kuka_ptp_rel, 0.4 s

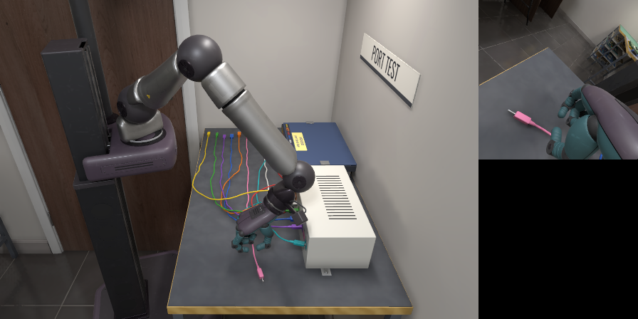R joints 58 58 16 82 142 -76 -21, 296 -397 33, 0 -1 -100, -100 8 0, 7, tips 18 31 106, 18 63 108, 6 43 74, -10 40 66, -21 39 59. Torso joints 696. Base. Camera 104 -1018 710, 21 82 -52, 97 -26 -1

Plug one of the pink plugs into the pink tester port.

PTP_REL {A1 0.59, A2 0.72, A3 -0.16, A4 -1.05, A5 1.24, A6 -0.69, A7 1.05}
GRIP(7.5)
